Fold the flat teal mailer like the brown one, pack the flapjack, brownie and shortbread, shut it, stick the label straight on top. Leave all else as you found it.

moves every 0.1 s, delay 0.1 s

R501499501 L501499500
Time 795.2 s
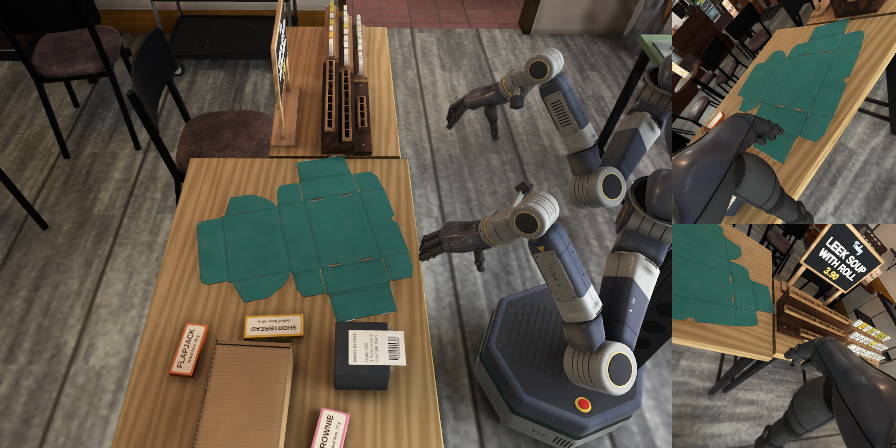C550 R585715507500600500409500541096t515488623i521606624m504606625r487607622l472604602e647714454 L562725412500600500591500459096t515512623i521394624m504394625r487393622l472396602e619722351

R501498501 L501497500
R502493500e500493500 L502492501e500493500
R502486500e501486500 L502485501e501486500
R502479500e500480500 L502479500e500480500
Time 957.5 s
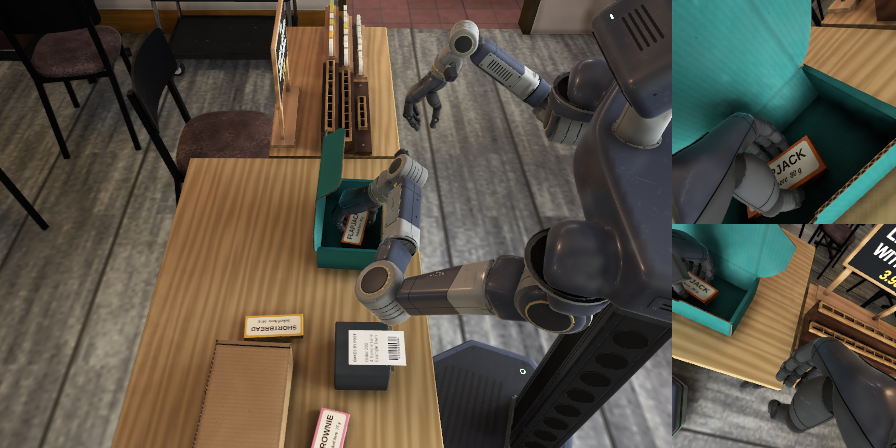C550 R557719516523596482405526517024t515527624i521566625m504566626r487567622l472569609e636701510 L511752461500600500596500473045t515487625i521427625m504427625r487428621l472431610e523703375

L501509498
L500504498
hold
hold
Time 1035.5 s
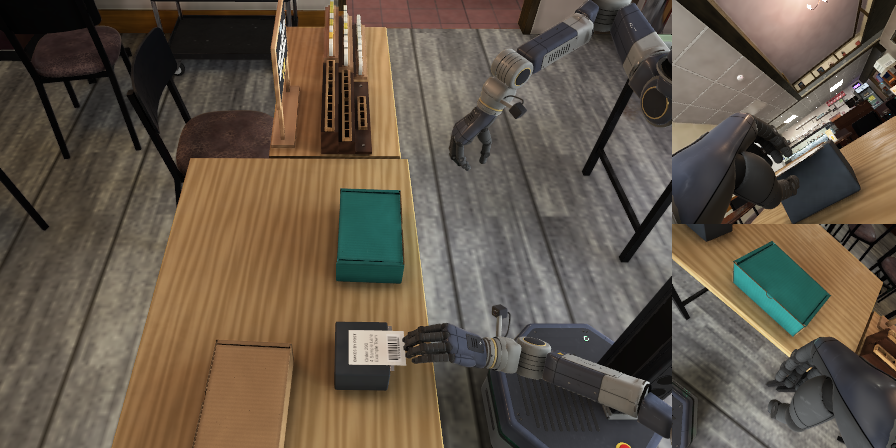C550 R584721483530595491405528483024t515527625i521566626m504566625r488567622l472569609e656649539 L537743370411545502545589499024t514472624i521434625m504433625r487433622l472431609e649719319

L492500500
L496500499
hold
hold
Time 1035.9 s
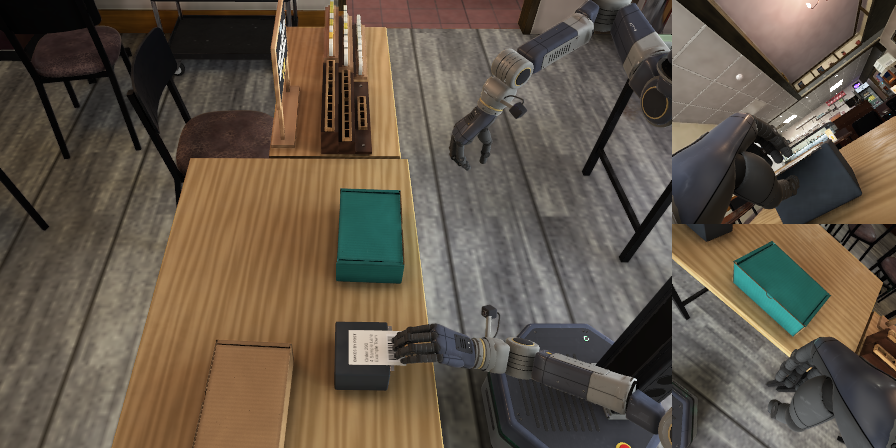C550 R584721483530595491405528483024t515527625i521566626m504566625r488567622l472569609e656649539 L533743370411546502546589499024t514472624i521434625m504433625r487433622l472431609e647719320

Lt501496500i500505500m500504500r500505500l500504500
Lr500506500l500505500
Lt500496500i500506500m500504500r500506500l500505500
L501499500t500497500i500506500m500504500r500506500l500505500
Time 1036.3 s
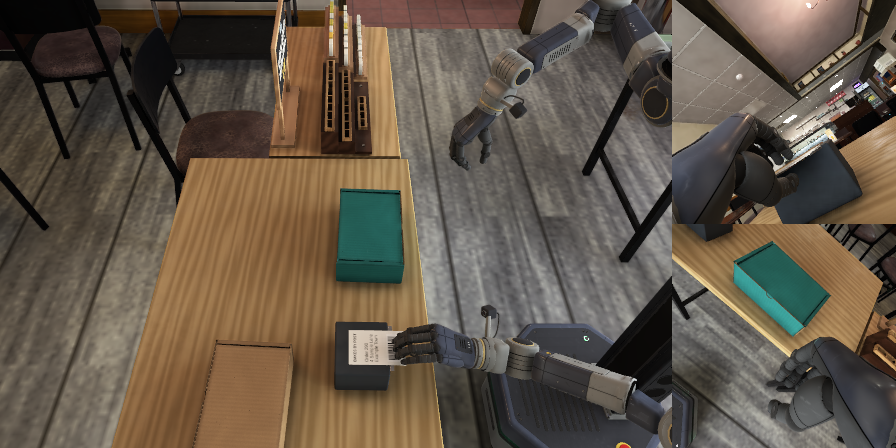C550 R584721483530595491405528483024t515527625i521566626m504566625r488567622l472569609e656649539 L533743370411546502546589499016t515469624i521439626m504437625r487439622l472436609e647719320

Lt500497500i500506500m500504500r500506500l500505500
Lt500497500i500506499m500505500r500506500l500505500
Lt500496500i500506499m500505500r500506499l500505500
Lt500496500i500505500m500505500r500505499l500505500
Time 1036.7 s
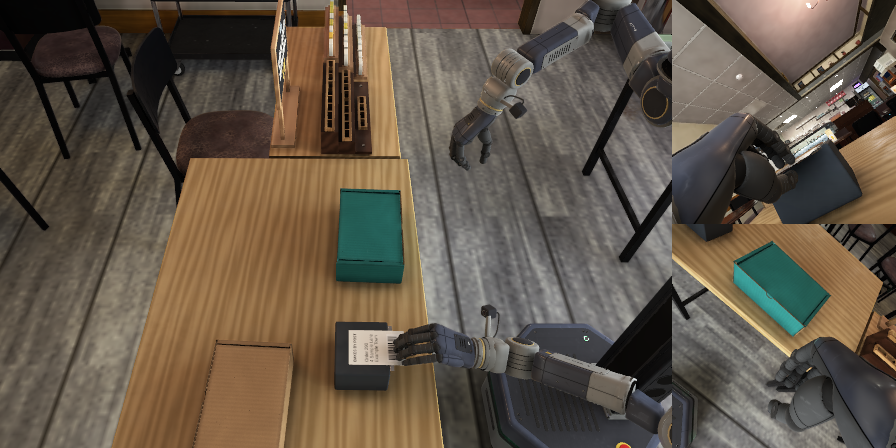C550 R584721483530595491405528483024t515527625i521566626m504566625r488567622l472569609e656649539 L533743370411546502546589499007t515466624i521445625m504442625r487445622l472441609e647719320

Lt500496500i500499500m500505500r500503500l500505500
Lt500496500m500505500
Lt500497500m500501500
Lt501493498i500507499m500502499r501502499l500504500
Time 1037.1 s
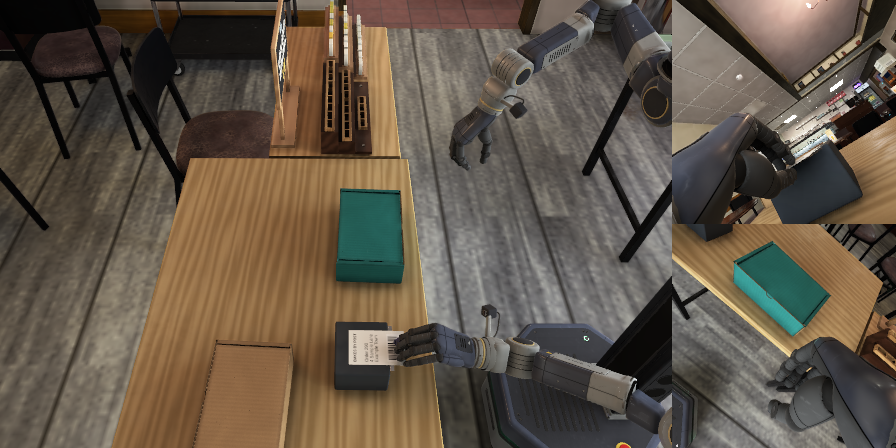C550 R584721483529595491405528483024t515527625i521566626m504566625r488567622l472569609e656649539 L533743370411545502545589499002t515463625i521445625m504446626r487448622l472447609e647719320

Lt501485494i499511497m500504497r501503499
Lt502480491i499513495m501507496r501504498
L501500499500500500500
Li499513495m501507497l500501500
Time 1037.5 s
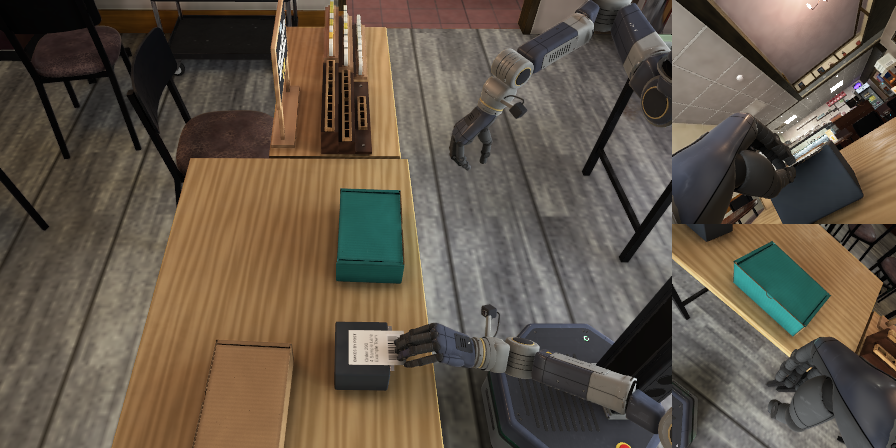C550 R584721483530595491405528483024t515527625i521566626m504566625r488567622l472569609e656649539 L533743370411545501545589499000t516460623i522448625m504447625r488449622l472450609e647719320

Lm500507497
hold
hold
L504497500
L507491500
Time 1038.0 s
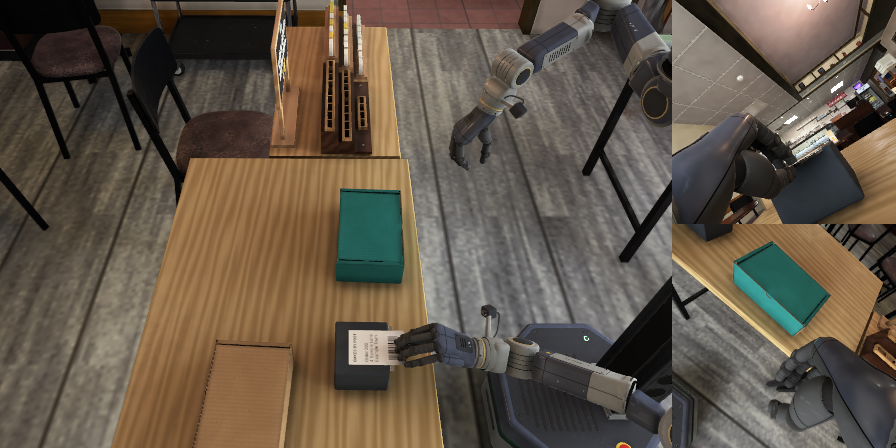C550 R584721483530595491405528483024t515527625i521566626m504566625r488567622l472569609e656649539 L533742370411545501545589499000t516460623i522448626m504448625r488449622l472451609e647719320

L509481500500500498500
L511470500500500497500
L508461499500500497500e508496491
L504458499500500496500e502493490
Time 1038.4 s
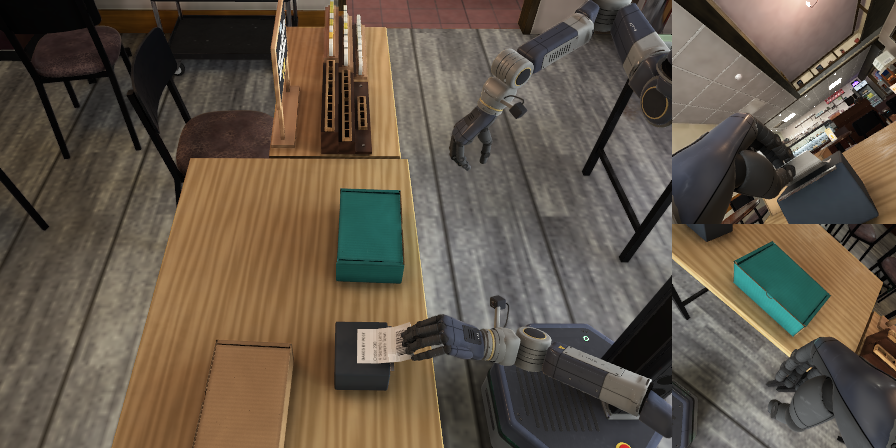C550 R584720483529595491405528483024t515527625i521566626m504566625r488567622l472569609e656649539 L537730370412548501548588499000t516459623i522449626m504448625r488452620l472451609e652718317

L502462499500500496500e498492491
L501469500500500497500
L501481499500500498500
L502493500
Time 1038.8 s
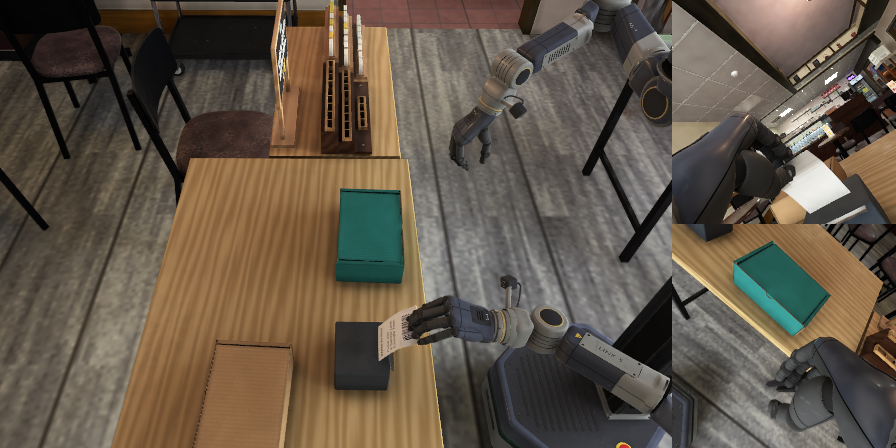C550 R584721483530595491405528483024t515527625i521566626m504566625r488567622l472569609e656649538 L537718370415553501553585499000t516459623i522449626m504448625r488452620l472451609e651716314

hold
Lt502484494i497513494
hold
hold
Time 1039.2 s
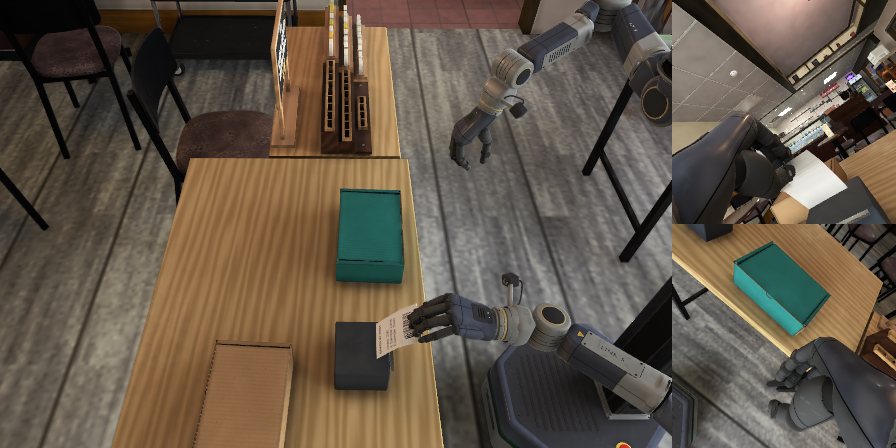C550 R584721483530595491405528483024t515527625i521566626m504566625r488567622l472569609e656649539 L537717370415553501553585499000t515459623i519449625m504448625r488452620l472451609e651715313

B503497499
B510489497
B521477495
B530467493
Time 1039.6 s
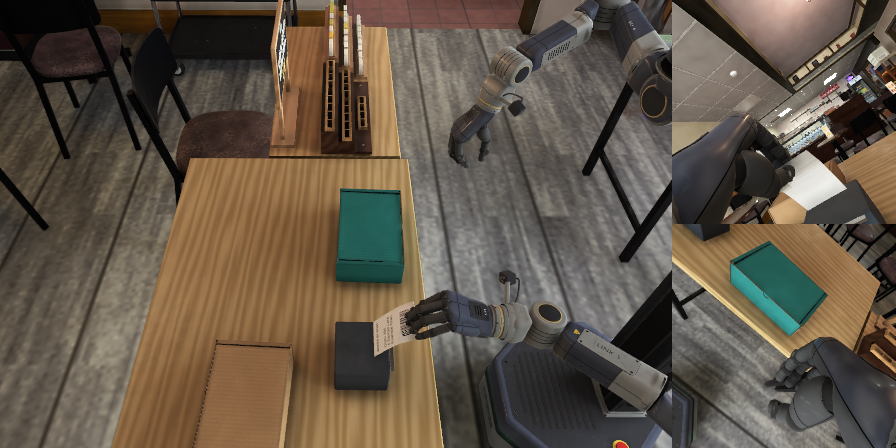C550 R582720486529595491405527484024t515527625i521566626m504566625r488567622l472569609e654649541 L535717373415553502553585499000t515459623i519449625m504448625r488452620l472451609e648715315

B535462491
B536461490
B533463491
B527470493
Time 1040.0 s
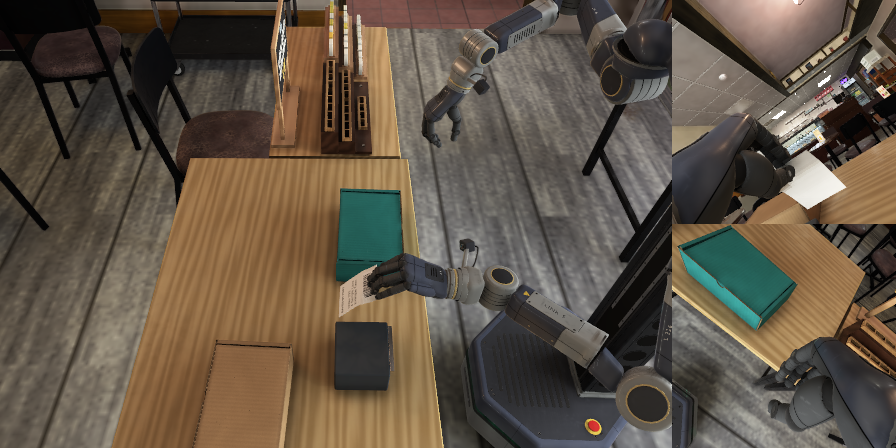C550 R566721510530595490405528487024t515527625i521566626m504566625r488567622l472569609e640649562 L515718398415553504553585497000t515459623i519449625m504448625r488452620l472451609e627715337

B517481496
B507493498
hold
hold
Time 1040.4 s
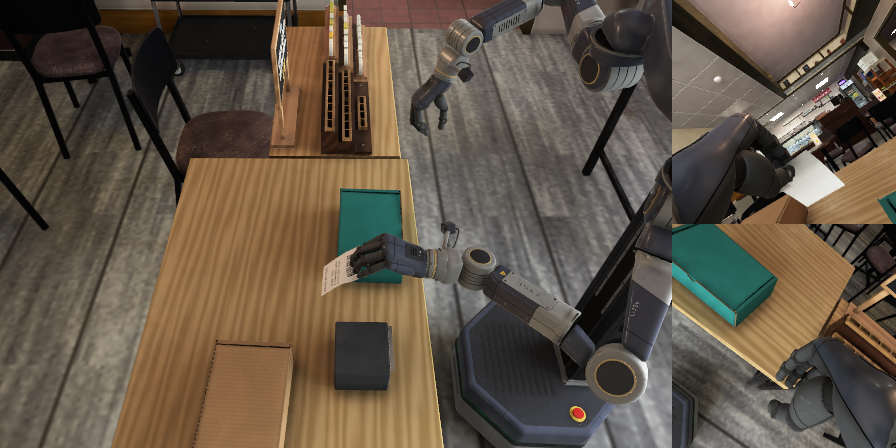C550 R563721515529595490405528487024t515527625i521566626m504566625r488567622l472569609e637648567 L511717404415553505553585497000t515459623i519449625m504448625r488452620l472451609e623715342

hold
hold
hold
hold
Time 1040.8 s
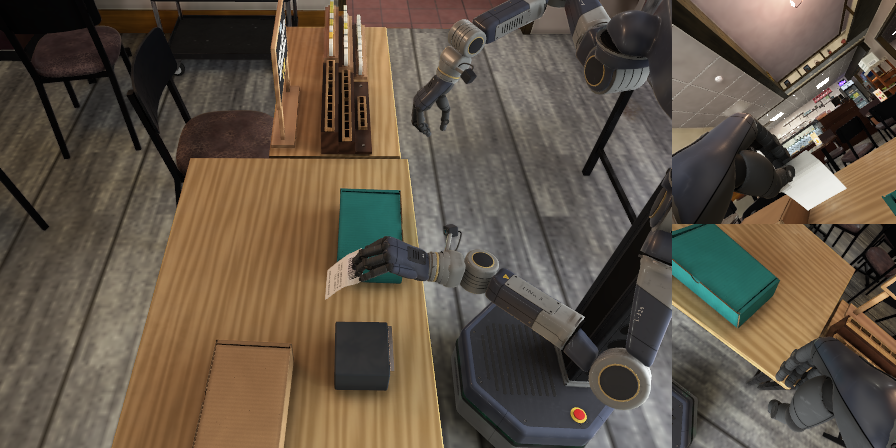C550 R563721515529595490405528487024t515527625i521566626m504566625r488567622l472569609e637649567 L511718404415553505553585497000t515459623i519449625m504448625r488452620l472451609e622715342

Lt502484493
hold
hold
R491501490500496500500 L504500513
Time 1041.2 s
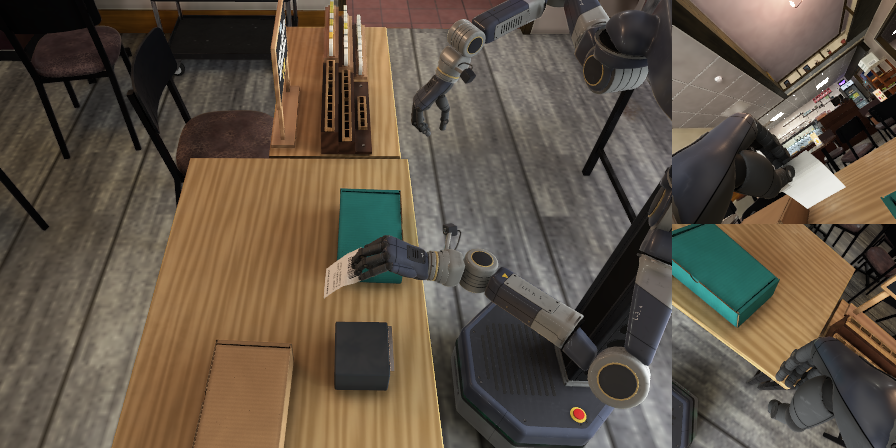C550 R563721515529595490405528487024t515527625i521566626m504566625r488567622l472569609e637649567 L511717404415553505553585497000t514459623i519449625m504448625r488452620l472451609e622715342

R481502479501492501500 L508500527
R473503470501489501500 L511500539500499499500e486509521
R468503464501487502500 L514500546e482510526
R466504461501485502500 L515500549e482511530
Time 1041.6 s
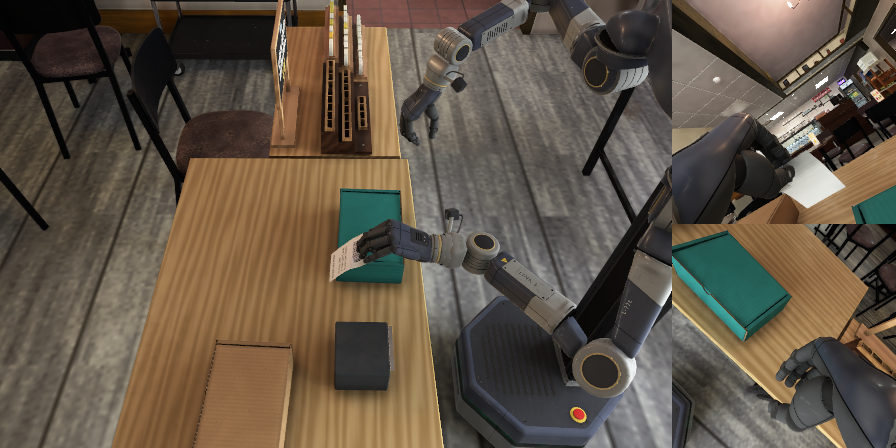C550 R551722503529596496408527473024t515527625i521566626m504566625r488567622l472569609e620652562 L515718420416554504554584497000t514459623i519449625m504448625r488452620l472451609e616719351

R466503461501485502500 L516500549500499500500t502485494i501514494e482509533
R466502461501486502500 L516500548e480506535
R467503461502486502500 L515501547e480504535
R467504461502485503500 L513504542500500500500e483502532
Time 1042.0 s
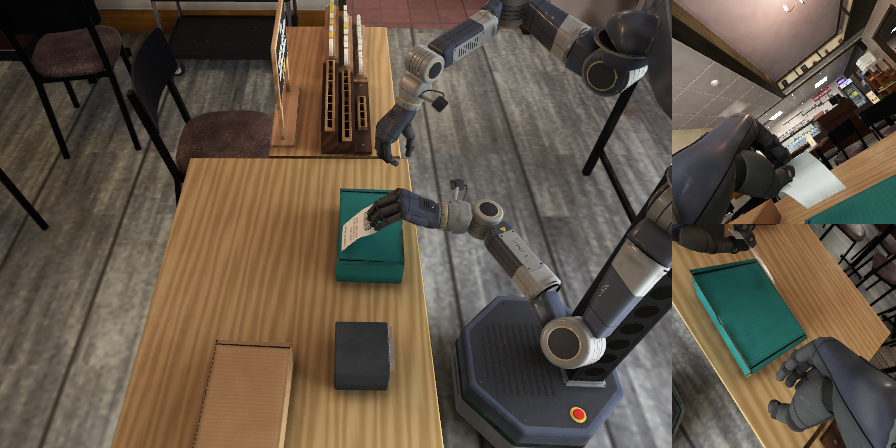C550 R536724486527596504416526453024t515527625i521566626m504566625r488567622l472569609e600656550 L521718442416554503554584498000t515459623i520449625m504448625r488452620l472451609e608722366

R466503461501485503500 L512507534
R466503461501485502500 L510513519
R467504461501485502500e468510454 L508518505
R466503461501486502500 L509520499500500500500
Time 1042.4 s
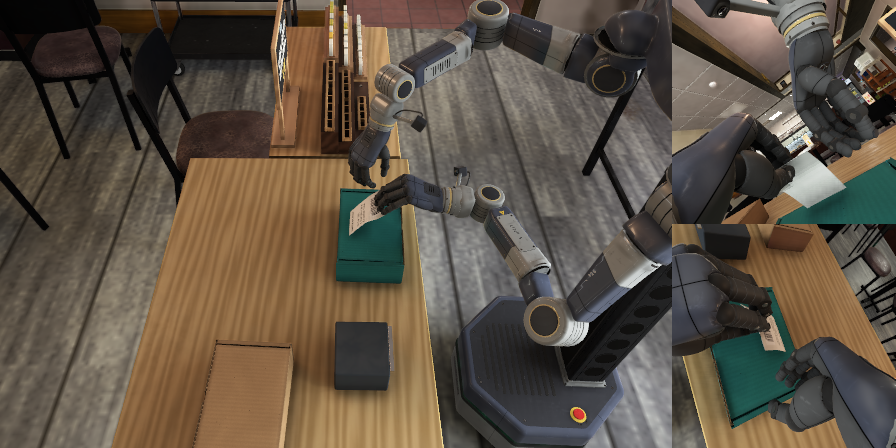C550 R520726469523597512428525435024t515527625i521566626m504566625r488567622l472569609e585661532 L525724451416554503554584498000t515459623i520449625m504448625r488452620l472451609e607724373

R467503463501486502500 L511520498
R473503468501488502500 L510516499
R479502476501491502500 L508512499
R489500488 L505507500
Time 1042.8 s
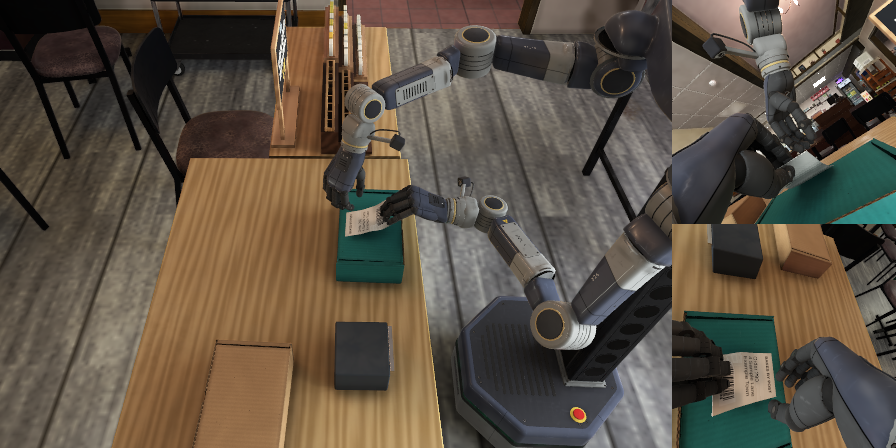C550 R507727455519597517441525423024t515527625i521566626m504566625r488567622l472569609e577665509 L529732451416554503554584498000t515459623i520449625m504448625r488452620l472451609e611726373

R497499497500499502500 L503502500
hold
hold
R502500501500500500500
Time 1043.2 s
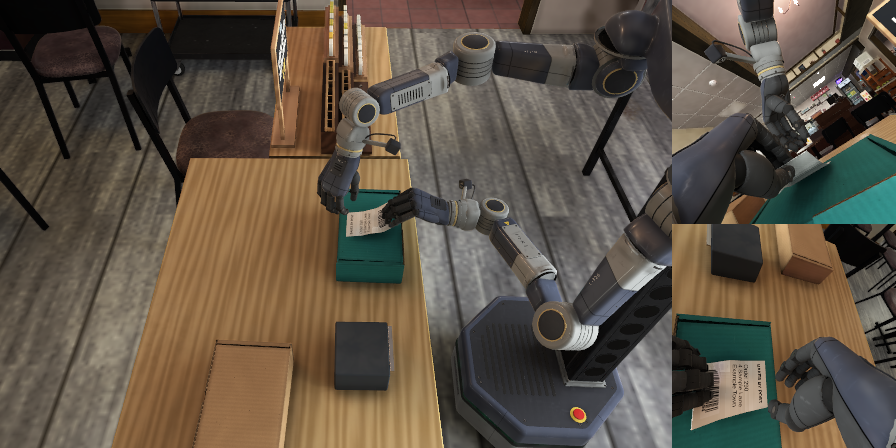C550 R506727454517597517442524423024t515527625i521566626m504566625r488567622l472569609e576665508 L530732451416554503554584498000t515459623i520449625m504448625r488452620l472451609e611726373

hold
R503502500 L502501500500500499500
R506507500 L504504500500499497500
R509511500 L505507501500499496500
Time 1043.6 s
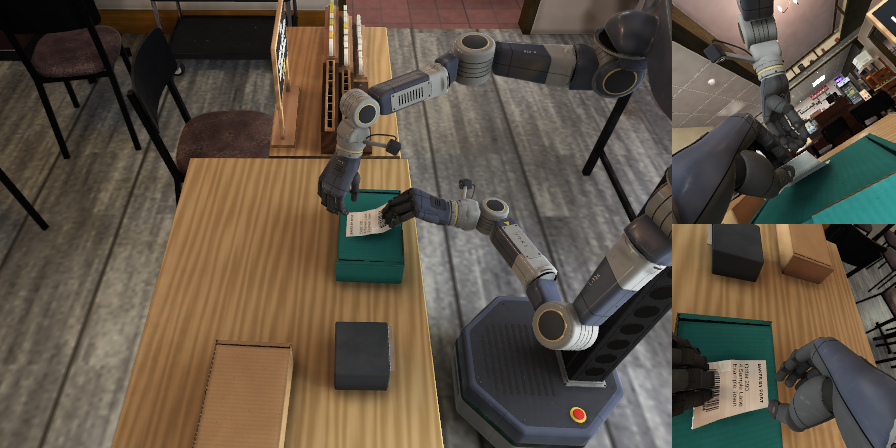C550 R507729454517597517442524422024t515527625i521566626m504566625r488567622l472569609e577666509 L530733451417556503556583498000t515459623i520449625m504448625r488452620l472451609e612726373

R510513500 L505508501500500495500
R509513500e502505505 L505508500500500495500
R509512500e501503504 L505507500500499496500
R507511499 L505506501500499497500
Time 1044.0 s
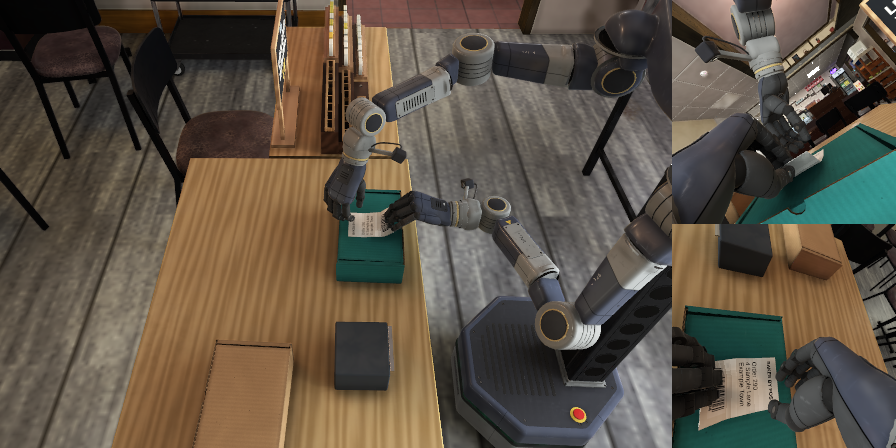C550 R511735454517597517442524422024t515527625i521566626m504566625r488567622l472569609e577668512 L532737451421562502562579499000t515459623i520449625m504448625r488452620l472451609e613727374

R504510500
R502509500500501500500
R501509500
R501507500
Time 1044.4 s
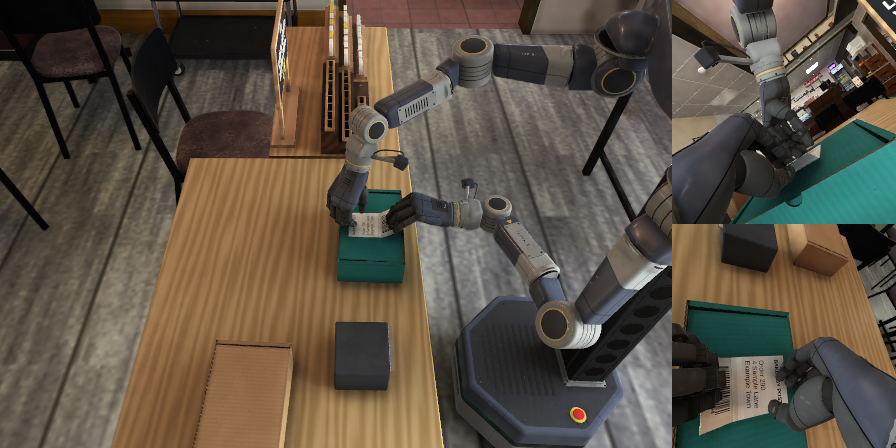C550 R512739454518597517441524423024t515527625i521566626m504566625r488567622l472569609e578670513 L533738451422563502563578499000t515459623i520449625m504448625r488451621l472451609e613727374

Ri500501500 Lt501485494m500504498
hold
hold
Ri500503501m500502501 Lt500492497i500507497m500502499r500501500
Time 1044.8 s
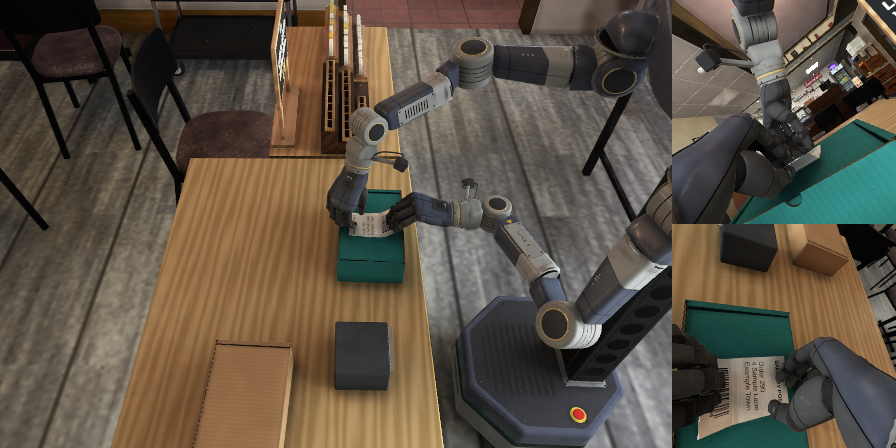C550 R511739454517597517441524423022t515527625i521564625m504565625r488567622l472569609e578671512 L533738451422563502562578499000t515459623i520449625m504448625r488451621l472451609e613727374

Lt501500500i500499500m501500500r500501500
Ri500504501m500503501 Lt500501500i500498500m500498500r500498500l500498500
Lt500503500i500497500m500497500r500497500l500497500
Ri500504501 Lt500504500i500496500m500496500r500495500l500496500
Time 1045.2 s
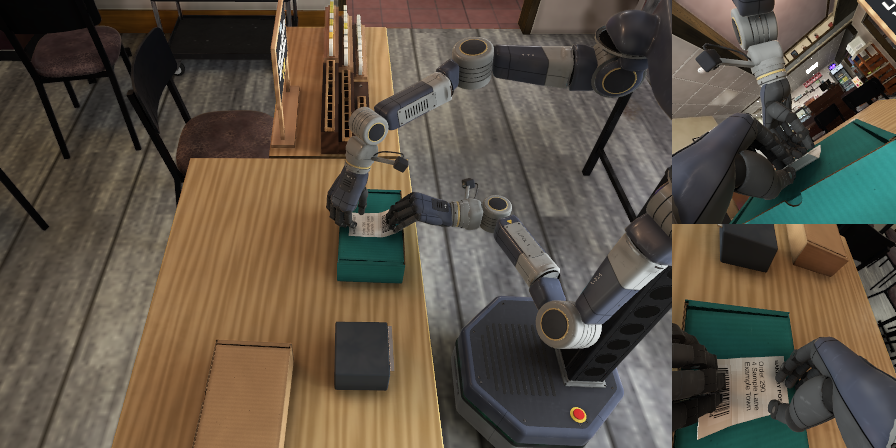C550 R511739454517597517441524423023t515527625i521565625m504565625r488567622l472569609e578671512 L533738451422563502563578499000t515461623i520447625m504446625r488449621l472449609e613727374

Ri500505501m500503501 Lt500507500i500492500m500493500r500491500l500491500
Lt500508500r500491500l500489500
Lt501507500i501495500m500496500r500493501l500492500
Rm500504502 Lt501506501l500495500
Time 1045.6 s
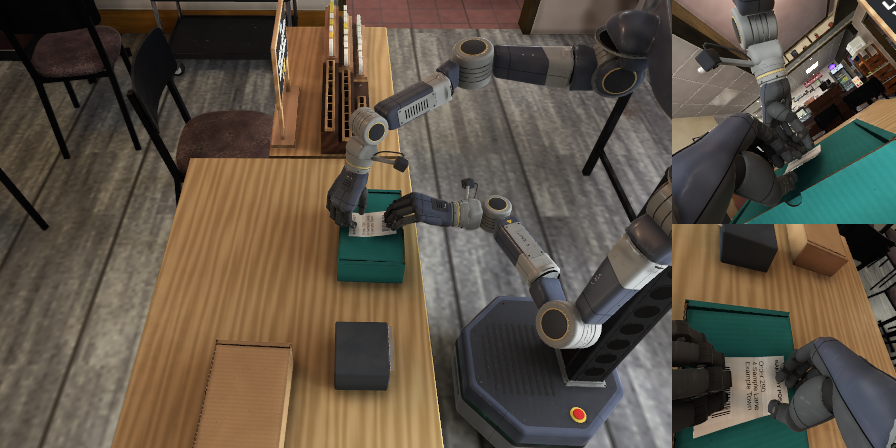C550 R511739454517597517441524423023t515527625i521565625m504565625r488567622l472569609e578671512 L533738451422563502563578499015t515469623i520439625m504440625r488440621l473439609e613727374

Ri500506501
hold
hold
R502504501m500504502 L510499499t500504500i500497500m500497500r500497500l500497500e502501498
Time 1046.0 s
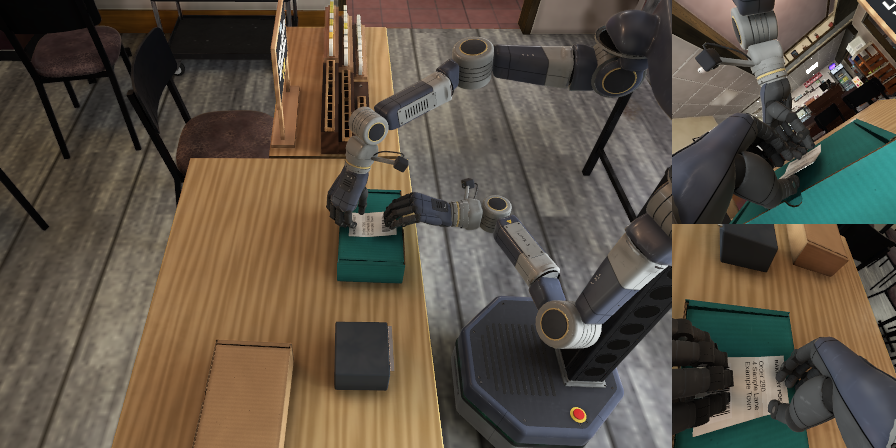C550 R511739454517597517441524423023t515527625i521566625m504566625r488567622l472569609e578671512 L533738451422562502562578499018t515472624i521439625m504439625r488438622l473436609e613727374

Ri501506502 L518498499
R501504502 L523497500
R501505502m500506502 L523496498t500502500l500499500
Ri500507502 L521494496t500496500
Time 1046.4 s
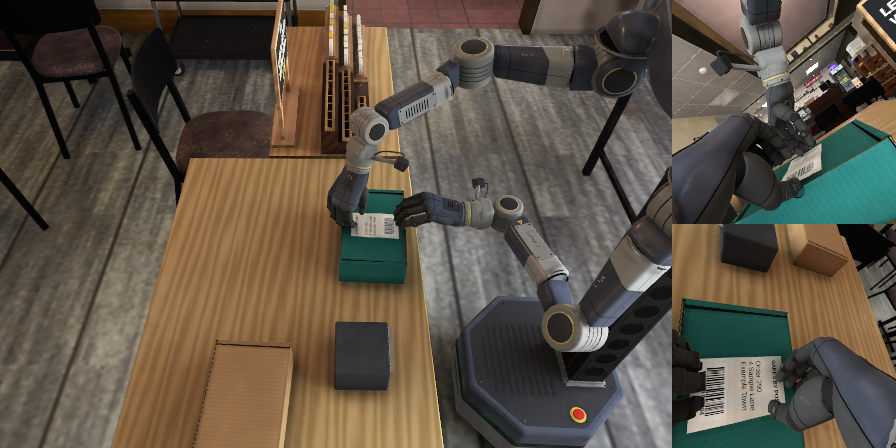C550 R512739454517597517441523423023t515527625i521565625m504566625r488567622l472569609e578671512 L541737451422562502562578499024t515475624i521436625m504436625r488436622l473433609e618729373

R501504501 L520490493500500499500t500501500i500495500m500494500r500495500l500495500
R504497501500500500500i500508502 L513489489500500498500t500501500
R509489501499500501500i500508501m499505502 L505488484499500496500
R521489501494500504500m499501500e510494532 L502485478499501494500e498493479
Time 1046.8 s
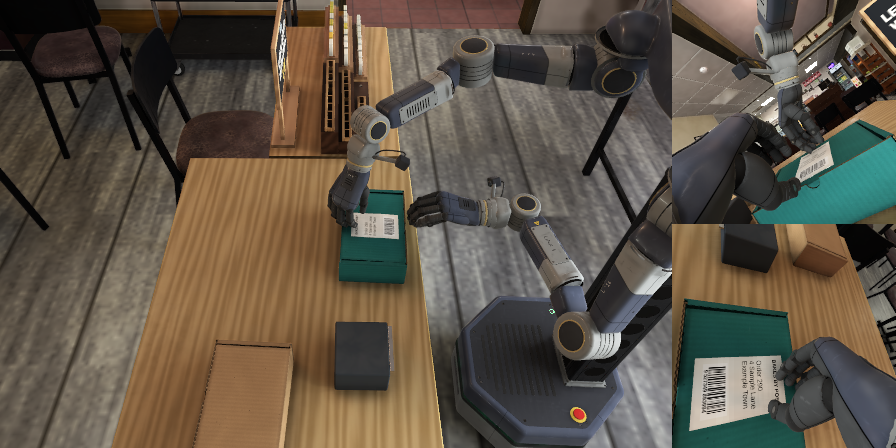C550 R513738454516597516441522423029t515527625i521572627m504570627r488567622l472569609e579670515 L547732446424565502565576498030t515475624i521431625m504431625r488431622l473429609e622730368

R531494501490500508500i500497499m500497499 L503482474500501494500e497490475
R533499502490500508500i500494499m500496499 L504483476500501495500
R528500501492500506500m500497499 L503487482500501495500
R517500499495500503500 L501493490
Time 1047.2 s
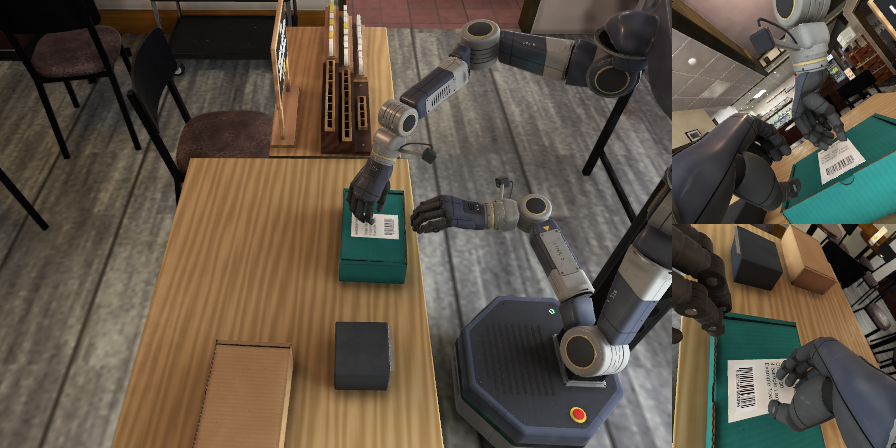C550 R525736454505600502439505421025t515527625i521567626m504567626r488567622l472569609e587671533 L548726436430571503571570497030t515475624i521431625m504430625r488431622l473429609e621726358

L500498496
hold
hold
R506505500
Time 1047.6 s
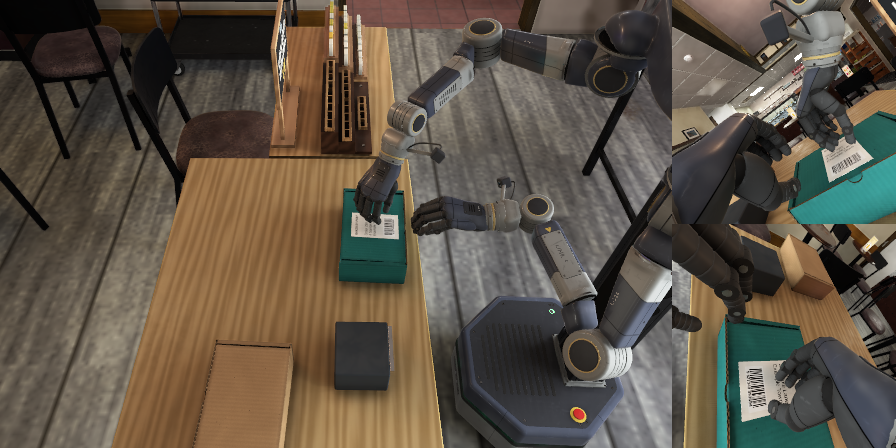C550 R526737454505600500439503421024t515527625i521567626m504567625r488567622l472569609e587671535 L548726435431572503572569497030t515475624i521431625m504430625r488431622l473429609e621725358

R509510500
R507512500
R503510500
R501506500
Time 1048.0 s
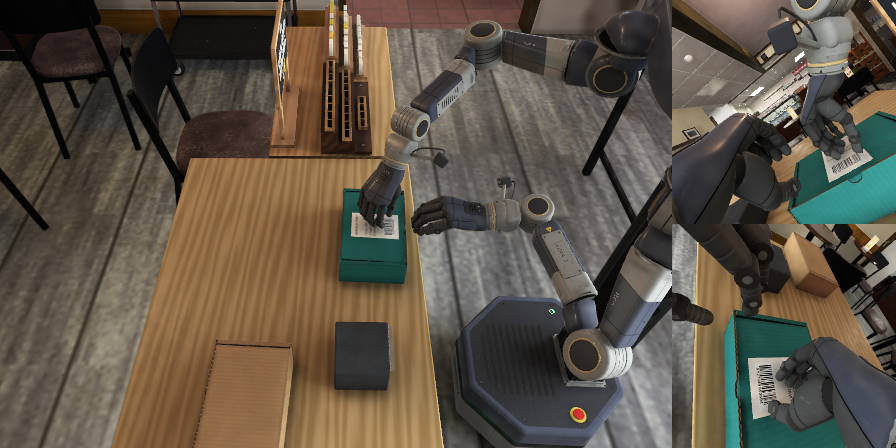C550 R529741454505600500439503421024t515527625i521566626m504566625r488567622l472569609e588674535 L548725435431572503572570497030t515475624i521431625m504430625r488431622l473429609e621725358

hold
hold
R502496501i500501500m501502501 L499497496500500499500t500509500i500492500m500492500r500491500l500491500
R502486503501501499500t500496500i500505500m501506501r500504500l500504500e499488502 L497495491499500497500t500510500i500490500m500490500r500490500
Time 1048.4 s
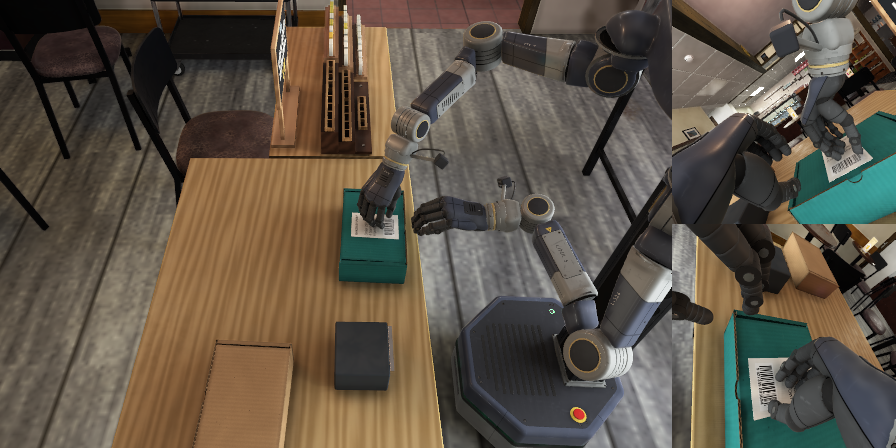C550 R529741454504600500439503421023t515527625i521566626m504566625r488567622l472569609e588674535 L548725435431572503572569497031t515476624i521430625m504430625r488430622l473428609e621725358

R501474509500502500500t500488500i500513500m500513501r500512500l500512500e502482507 L495491485499500495500l500492500
R503467518500504500500t500488500m500512500r500512500e508482514 L494488479500500493500t500504500
R504467527500506500500l500508500e513482519 L493485476500500491500
R505470534500507500500e517483522 L492485474500500491500e496493488
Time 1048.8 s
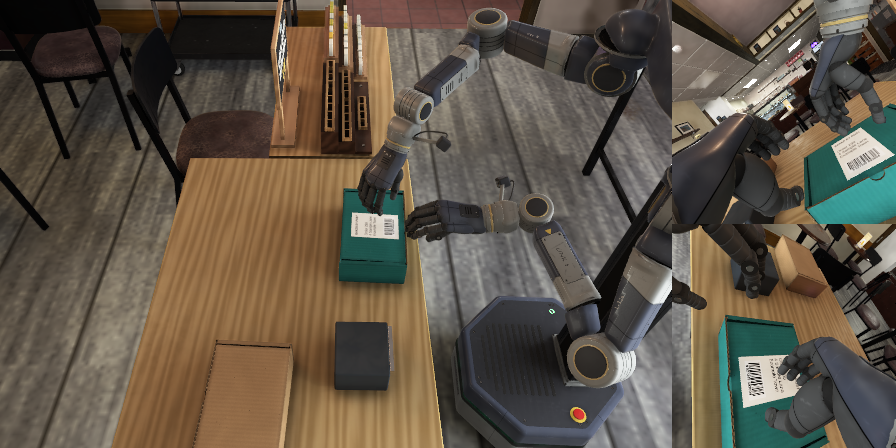C550 R529728461505600500434503425048t515516625i521579626m504579626r488579622l472581609e592665542 L545721426439579503579561497050t515485624i521421625m504420625r488421622l473418609e621721352

R504472536500507500500e519485523 L492486475499500491500
R504474535500507500500e520486520 L493487478499500492500e494494494
R503479527500505500500 L495490484500500495500e495491492
R503486518500503499500 L498494489500500497500e496492492
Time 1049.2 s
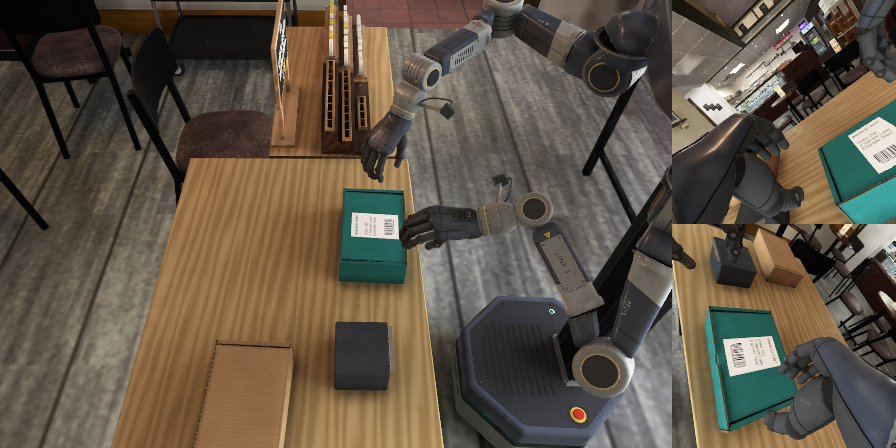C550 R531717476504600499427503431050t515515625i521579626m504580626r488579622l472582610e601659551 L542716417449586502586552496050t515486624i521421625m504420625r488421622l473418609e619718348

R502492509500502499500 L500497494500500498500
hold
hold
hold
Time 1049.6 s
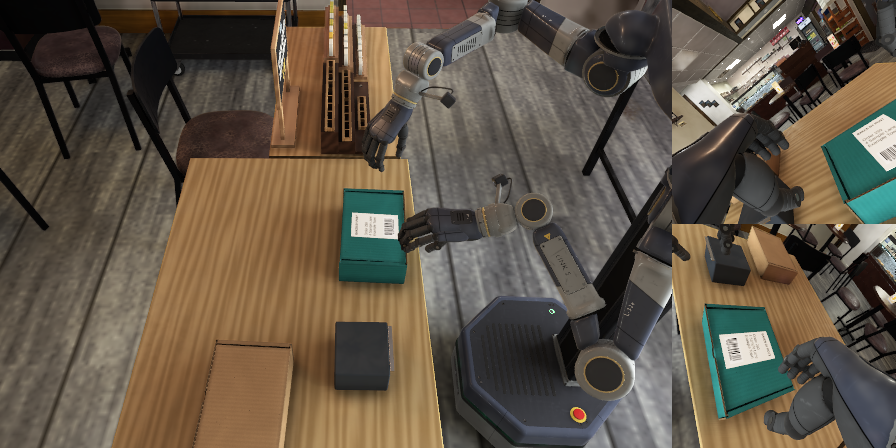C550 R531715478505600499426503433050t515515625i521579626m504580626r488579622l472582610e602658552 L542715415450587502587550496050t515486624i521421625m504420625r488421622l473418609e618717347

hold
hold
hold
L501500500
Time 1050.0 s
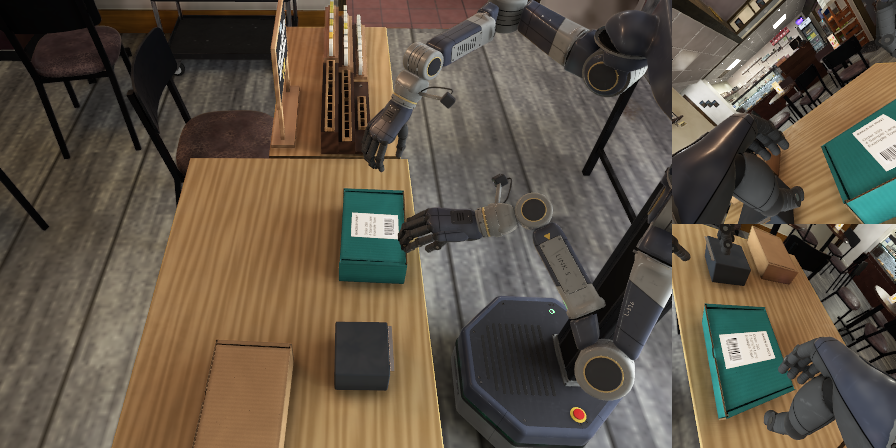C550 R531715478505600499426504433050t515515625i521579626m504580626r488579622l472582610e602658552 L542715415450587502587550496050t515486624i521421625m504420625r488421622l473418609e618717347

hold
hold
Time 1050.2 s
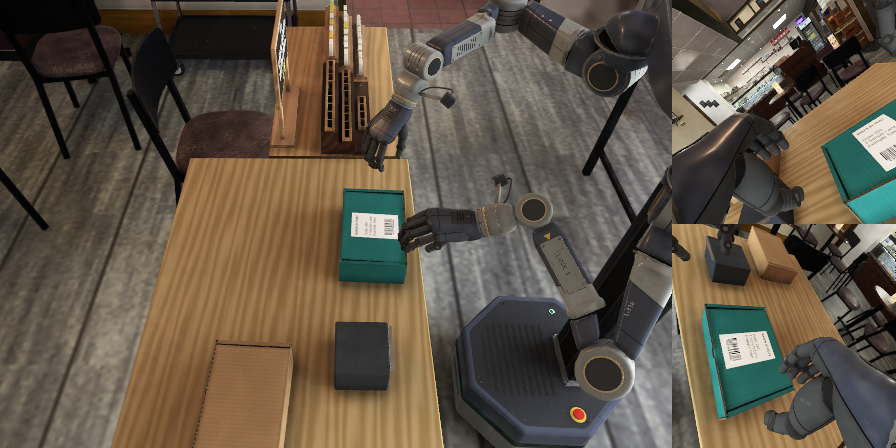C550 R531715478505600499426504433050t515515625i521579626m504580626r488579622l472582610e602658552 L542715415450587502587550496050t515486624i521421625m504420625r488421622l473418609e618717347

hold
hold
L501499500
done
